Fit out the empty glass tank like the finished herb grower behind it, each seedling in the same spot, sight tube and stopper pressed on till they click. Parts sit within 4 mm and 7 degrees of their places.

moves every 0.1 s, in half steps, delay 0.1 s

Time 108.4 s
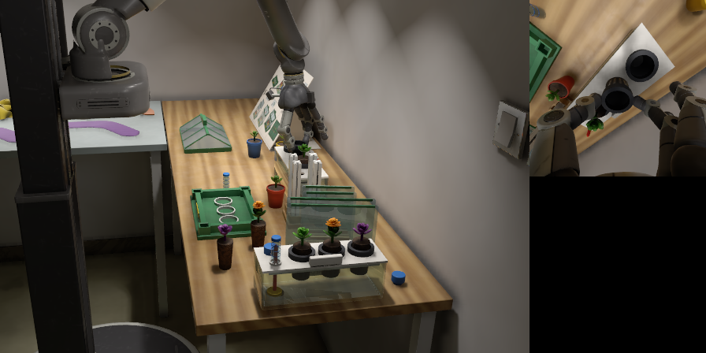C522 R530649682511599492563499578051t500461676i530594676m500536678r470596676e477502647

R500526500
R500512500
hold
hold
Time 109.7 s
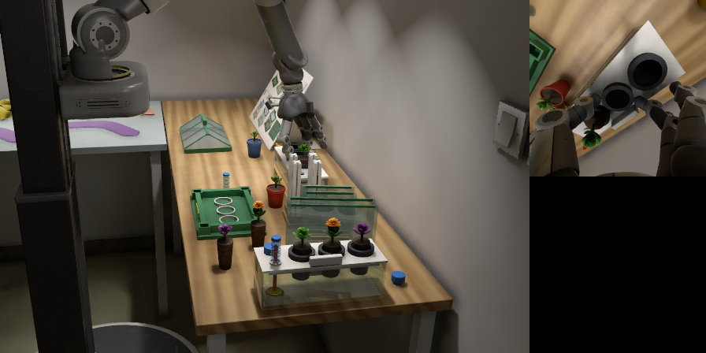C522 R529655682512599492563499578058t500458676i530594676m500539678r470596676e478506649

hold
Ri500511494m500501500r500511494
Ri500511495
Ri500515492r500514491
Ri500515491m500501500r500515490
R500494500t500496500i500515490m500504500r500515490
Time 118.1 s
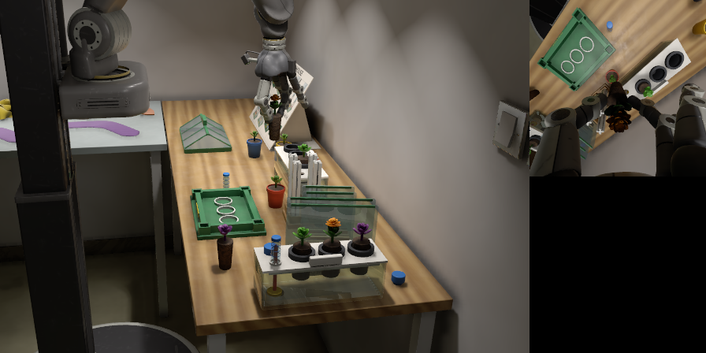C522 R511616653504600504559495581033t500470676i530611668m500527678r470609670e454475610

R557506592
R553520589500496500500
R550538581
R537560560e557558537
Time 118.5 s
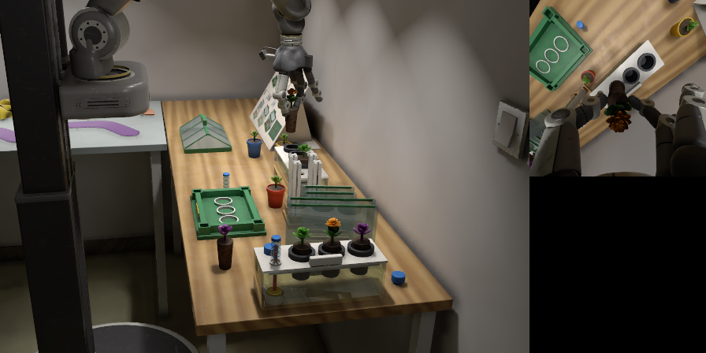C522 R523618673503600504557495582033t500470676i530611668m500527678r470609670e467484620

R524574537e548554528
R510568514e534540519
R501550503e520524511
R498526499e508510502
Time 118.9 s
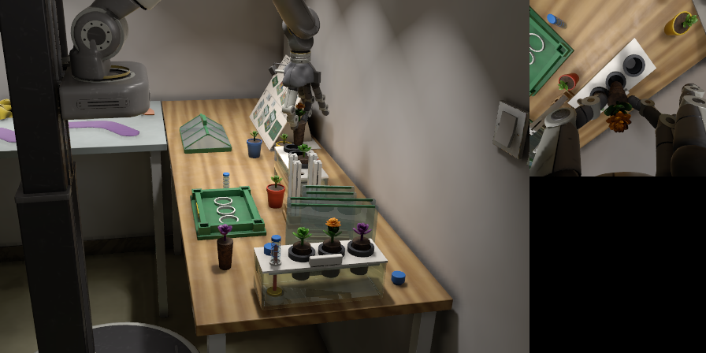C522 R529632683503600503556496582033t500470676i530611668m500527678r470609670e478496627

hold
R499498497501500498500
hold
hold
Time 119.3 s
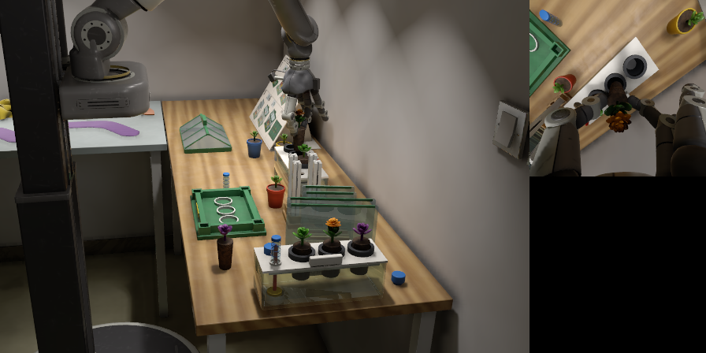C522 R529635683504600504556495583033t500470676i530611668m500527678r470609670e479497628

hold
R500528500
R499556497498500499500
R499564497
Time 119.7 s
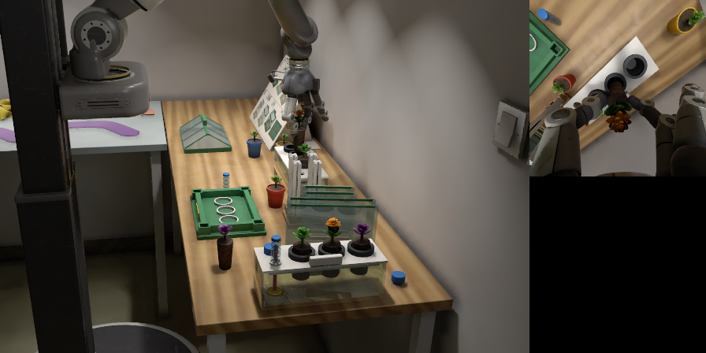C522 R529637682504600504556494582033t500470676i530611668m500527678r470609670e479498628

R500556500
R498542499
R501528498
R500514500
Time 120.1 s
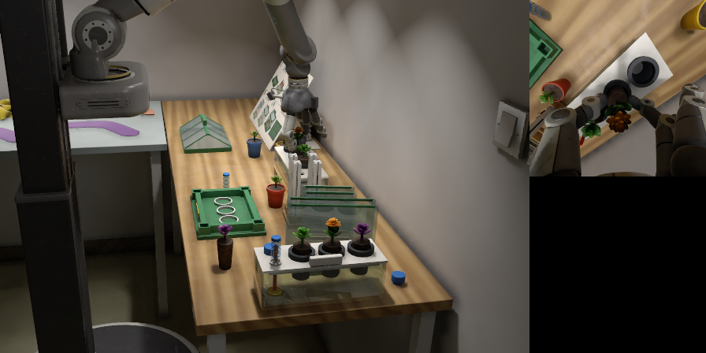C522 R529650682504600503556495583033t500470676i530611668m500527678r470609670e484505632

hold
hold
hold
Rt500504499m500495499
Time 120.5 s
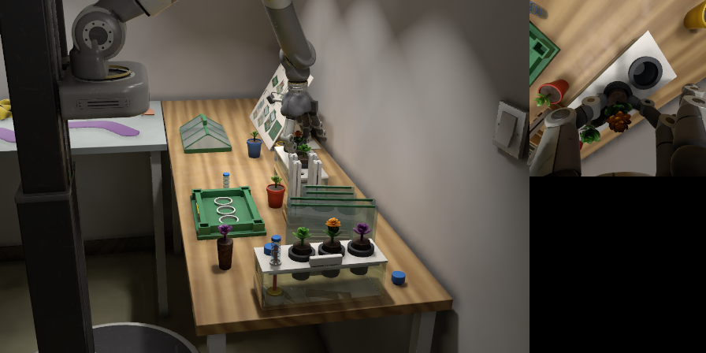C522 R529652682504600503556495583033t500470676i530611668m500527678r470609670e484506633

Rt500501500m500498500r500501500
Rt500499500m500501500
Rt500498500m500502500
Rt500496500m500503500r500500501
Rt500495500m500504500r500498502
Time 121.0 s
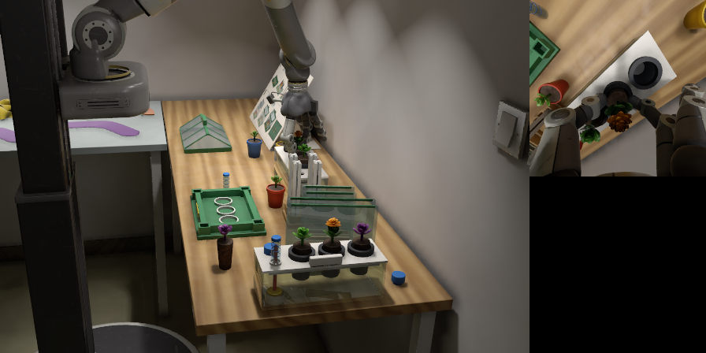C522 R529652682504600503556495583036t500469676i530611668m500529678r470609670e484506633

Ri500507495r500507495
Ri500510492r500511491
Rt500499500i500510492
Ri500509493r500509493
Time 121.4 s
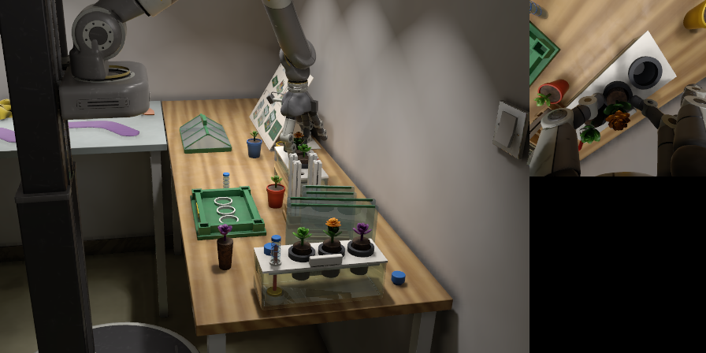C522 R529652682504600503556495583044t500465676i530615666m500532679r470613667e484506633

Ri500505496r500507494
Ri500505496
hold
hold
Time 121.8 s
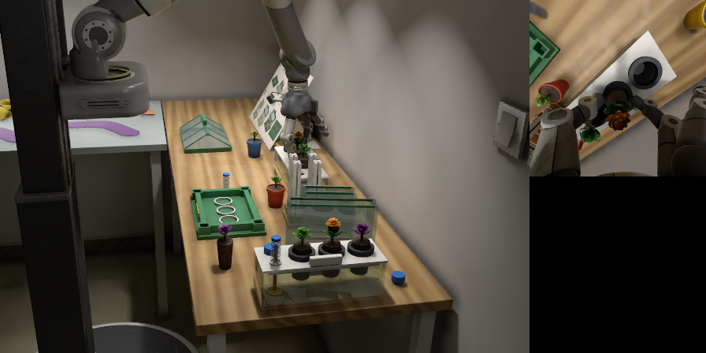C522 R529652682504600503556495583045t500464676i530623659m500532679r470623658e484506633

R500462500t500495500i500502498m500506500r500501499
R498422499
R485404495
R468414490500502500500
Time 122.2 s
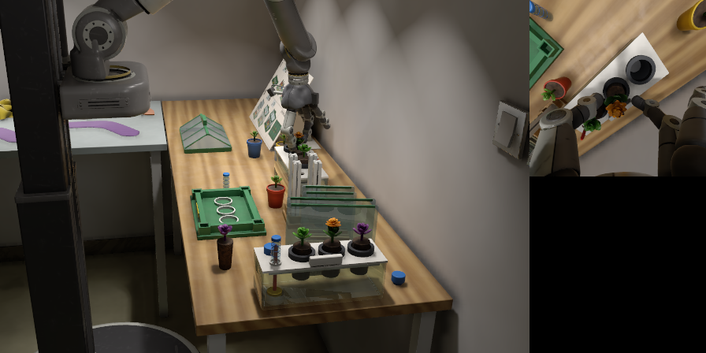C522 R529643682505600503556495583051t500462676i530623659m500536679r470624657e481501631

R449442488500516500500
R432472482499532497500
R426490482497546495500
R426500482497552495500e448462532
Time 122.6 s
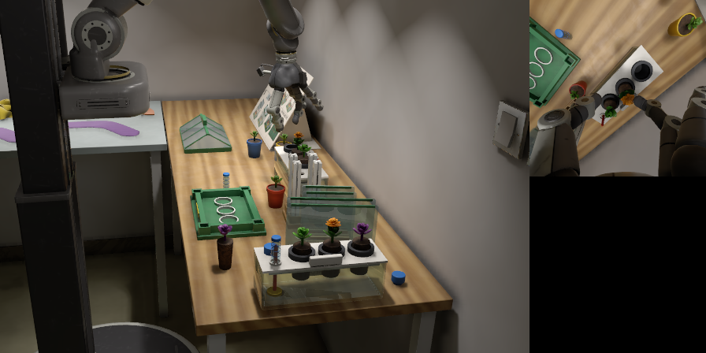C522 R519630679507600503566494575055t500460676i530623659m500538679r470625657e469487629

R426506482497556495500e451470535
R428510483496556494500
R428512483495556496500
R428516483495556496500
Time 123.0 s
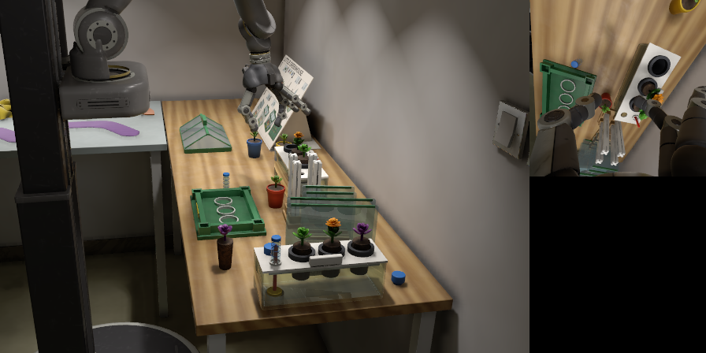C522 R502631675511599497590491542055t500460676i530623659m500538679r470625657e457480637

R432522484495556496500
R432528484493554496500
R433538485494546498500
R439550487496534499500
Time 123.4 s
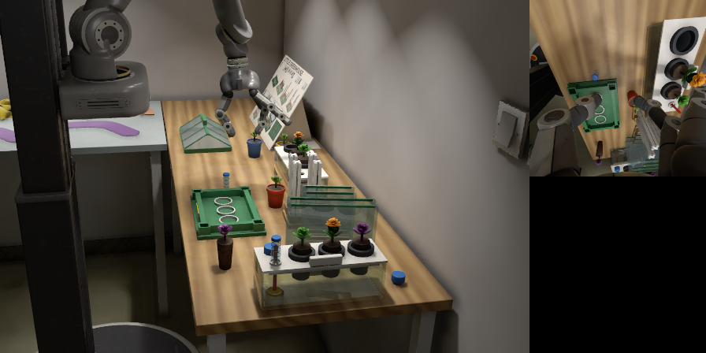C522 R487636672511599488599489501055t500460676i530623659m500538679r470625657e449479649

R452566487496518499500
R465578491
R480570496
R494550498
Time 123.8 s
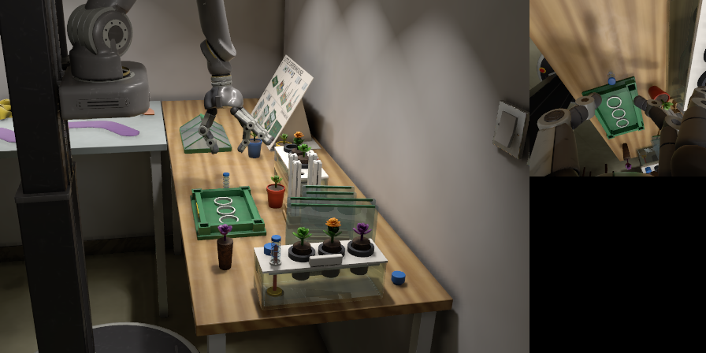C522 R476650669510598484598488485055t500460676i530623659m500538679r470625657e448487664

R501526498
hold
hold
hold
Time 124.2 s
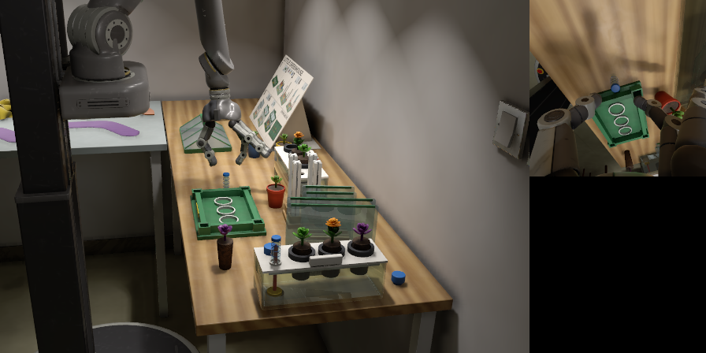C522 R475657669510598484598488486055t500460676i530623659m500538679r470625657e449492670

hold
R499526502t500506500i500502498m500494500
R499554504
R499562504
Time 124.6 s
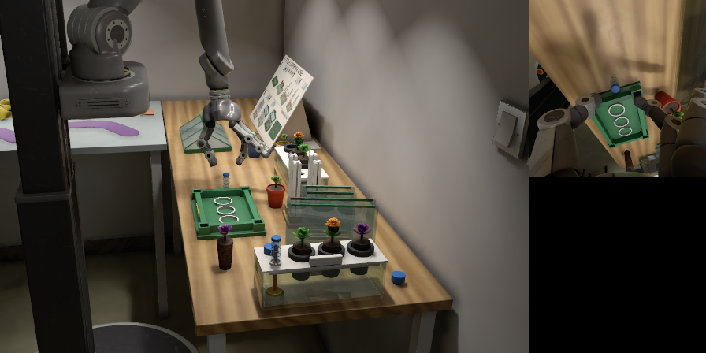C522 R475659669510598484598488486054t500460676i530623659m500538679r470625657e450494672

R499554502t500506500m500494500
R498540499502500501500t500510497i500501499m500485496r500498502
R499528497t500503500i500503497m500497500r500501500
R500514500t500501500i500504496
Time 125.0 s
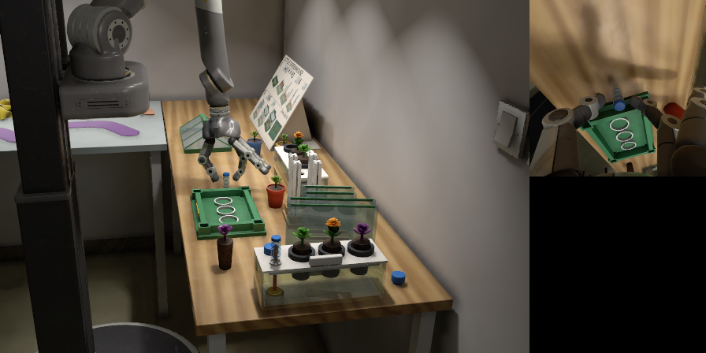C522 R475671669509598484598488486037t500468676i530622660m500529678r470624657e452505681

hold
R500500500r500499500
Rm500501500
Rt500504500i500503497m500495500
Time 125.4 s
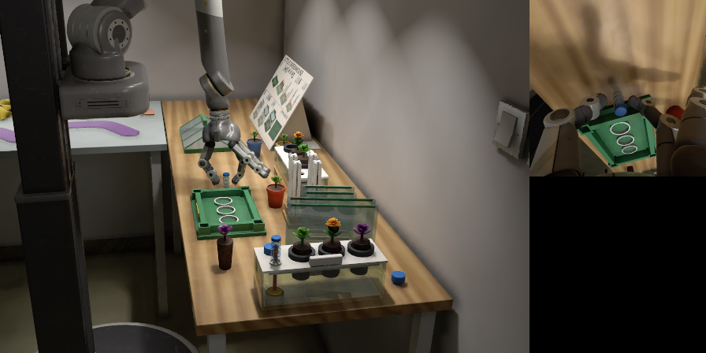C522 R475673669510598485598488486036t500469676i530621660m500529678r470624658e452507683

Rt500512500m500487500
Rt500512500
Rt500509500m500493500
Rt500504499i500503497m500493498r500504496
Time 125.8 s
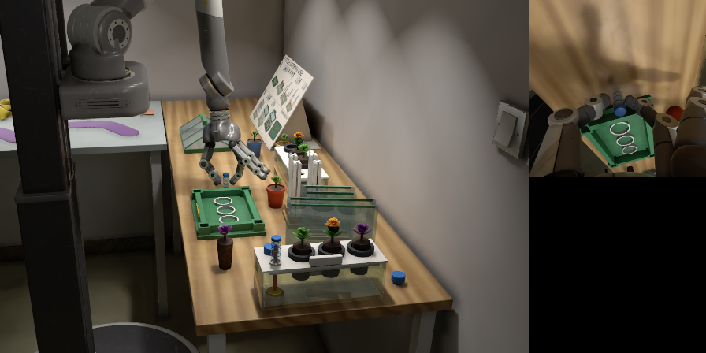C522 R475673669510598485598488486020t500477676i530620661m500520679r470619662e452507683

Rt500507497i500500499m500487494r500501499
Rt500511495i500496503m500480491r500497502
Rt500512495i500494505r500495504
Ri500495504r500495504
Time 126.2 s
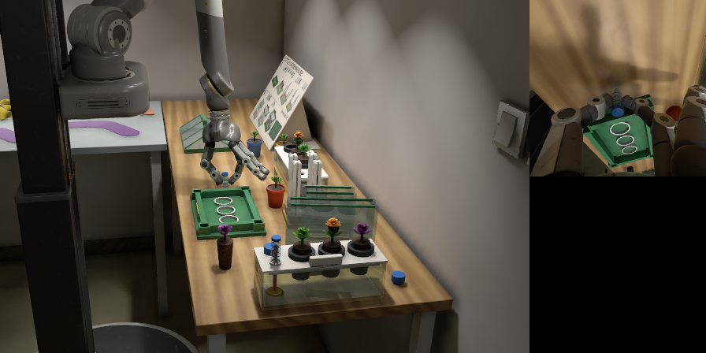C522 R475673669510598485598488486014t500479676i530616664m500517678r470616664e452507683

Ri500496502m500481493r500497502
Ri500497502r500497502
hold
Ri500494504r500497502
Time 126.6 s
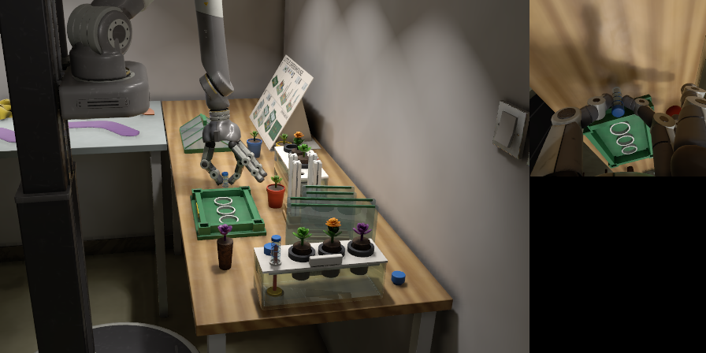C522 R475673669510598485598488486014t500480675i530609669m500517678r470610669e452507683

R500492500i500495503
R501462498
R503426497
R509406490i500498501r500499501
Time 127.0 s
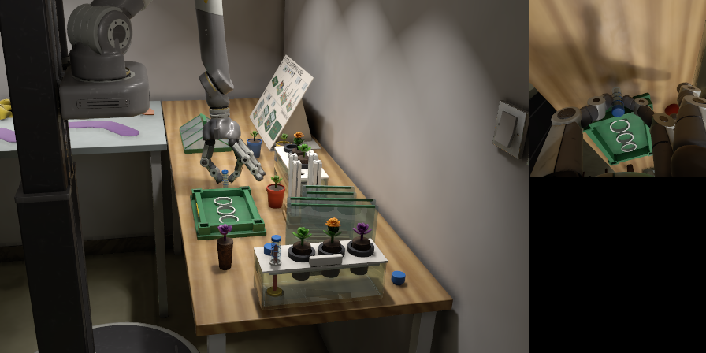C522 R475669669510598485598488486014t500480675i530604672m500517678r470607671e452504680

R518400483e499412399
R533408469e508426389
R553422454499500502500i500497501r500501499
R573444450499500504500
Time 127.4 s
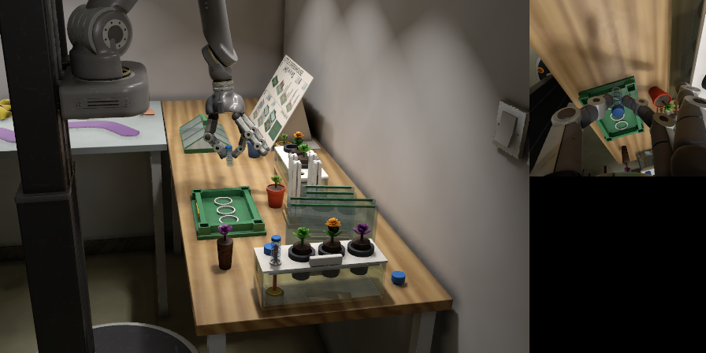C522 R479648666510598485598488486014t500480675i530603673m500517678r470606672e450485660

R589460453
R598470464i500496502
R601472474499500502500
R602476482
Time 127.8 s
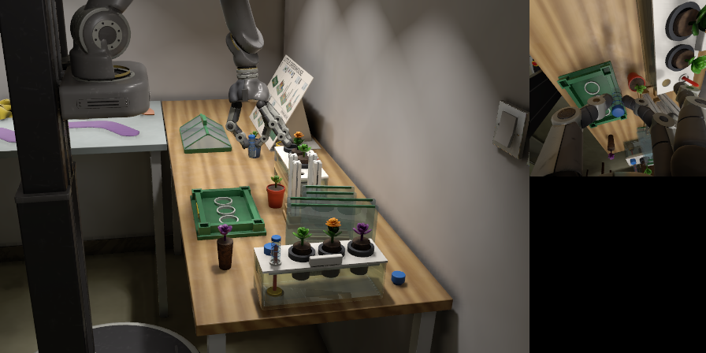C522 R497638656509598485598489486014t500480675i530600674m500517678r470603673e457481642

R606478490501500503500
R609480495i500498501
R607484494499500502500
R600492496
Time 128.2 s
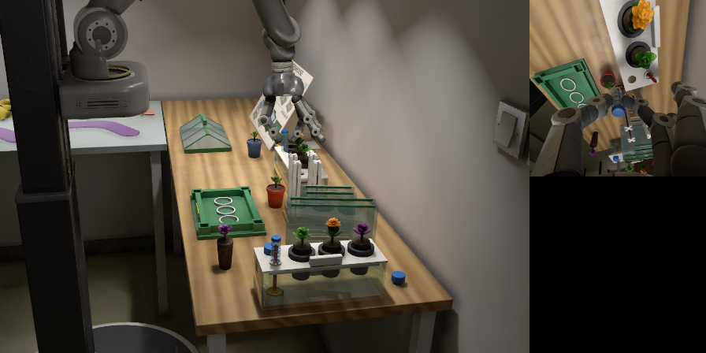C522 R521633653506599485599492486014t500480675i530597676m500517678r470603673e465485634

R589500497
R560514496
R530524497
R511518499
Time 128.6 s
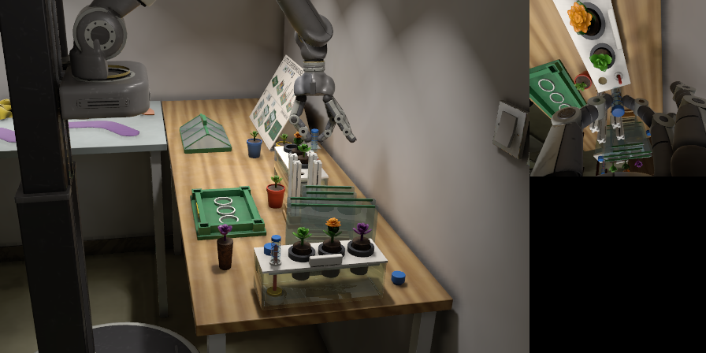C522 R539633652505599485599493486014t500480675i530596676m500517678r470603673e474493633

hold
hold
hold
hold
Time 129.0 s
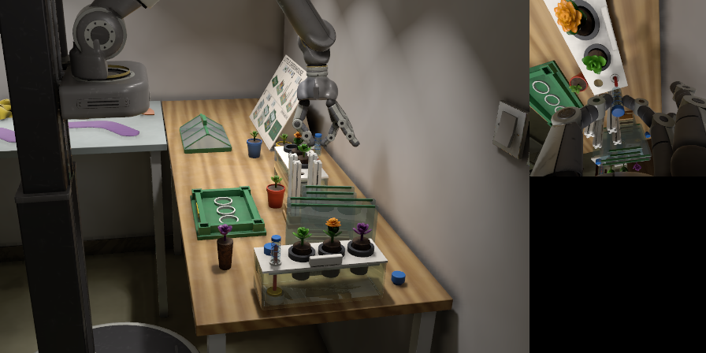C522 R541636652506599485599492486014t500480675i530596676m500517678r470603673e476495633

R501514503501500503500
R501528504
R501532503501500504500
R504528501502500507500
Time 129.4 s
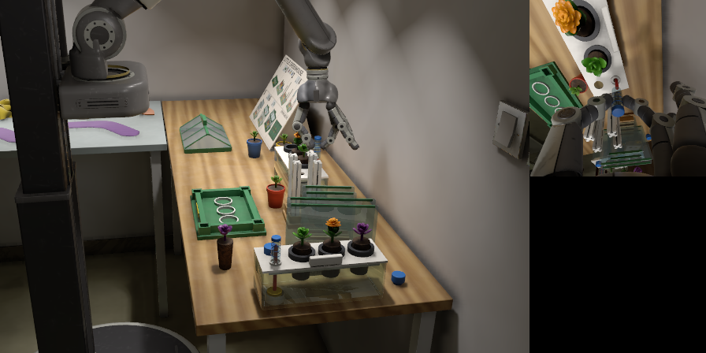C522 R541639652504599485599493486014t500480675i530596676m500517678r470603673e478497634

R504524499501500511500
R505524497502500513500e528534484
R504522499502500513500e527534481
R503520499502500513500
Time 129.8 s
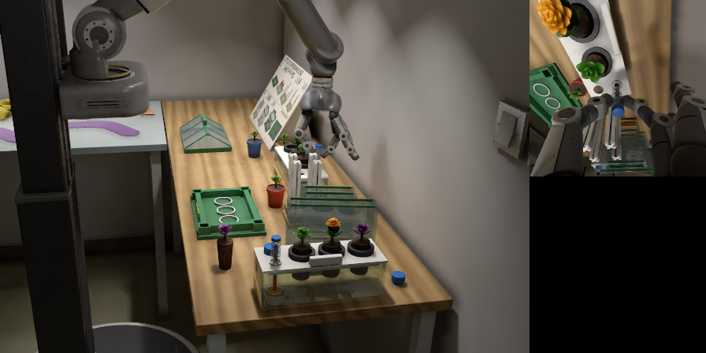C522 R542644653497599486599501486014t500480675i530596676m500517678r470603673e483504632

R502512501
R502504501501500503500
hold
hold
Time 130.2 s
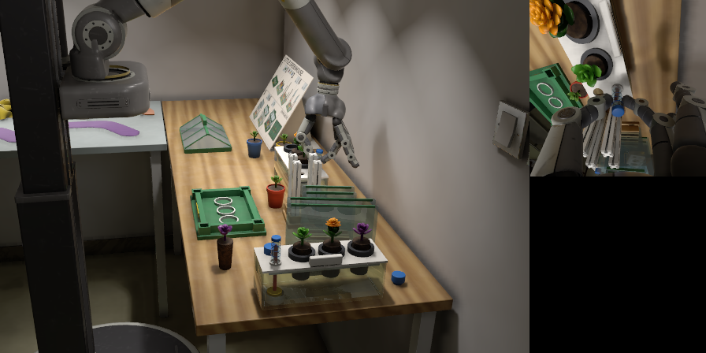C522 R542647653491599487599508486014t500480675i530596676m500517678r470603673e486509630

hold
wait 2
R498504499
R498506499
R501506498
